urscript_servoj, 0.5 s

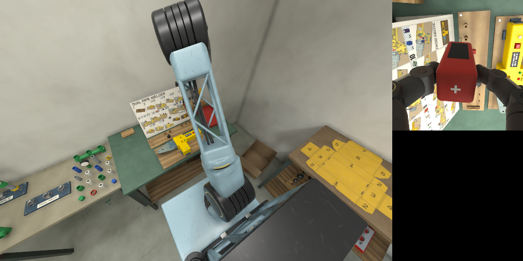R joints -3 32 -25 96 17 52 156, 742 -178 269, 7 -1 -100, -100 7 -7, 35, tips 0 -31 175, 30 95 176, 0 28 177, -30 94 177. Torso joints 538. Base. Camera 6 164 875, 55 -32 -77, -51 -86 0
servoj([-0.0548, 0.5583, -0.4312, 1.6731, 0.3033, 0.9037, 2.7154])
rq_move(196)
set_thumb([0.000, -0.031, 0.175])
set_index([0.030, 0.095, 0.176])
set_middle([0.000, 0.028, 0.177])
set_ring([-0.030, 0.094, 0.177])
set_torso([0.538])
set_base([0.000, 0.000, 0.0000])

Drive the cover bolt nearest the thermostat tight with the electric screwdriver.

servoj([-0.2385, 0.3731, -0.4704, 1.9751, 0.2362, 0.7844, 2.8442])
rq_move(220)
set_thumb([0.000, -0.002, 0.164])
set_middle([0.000, -0.014, 0.158])
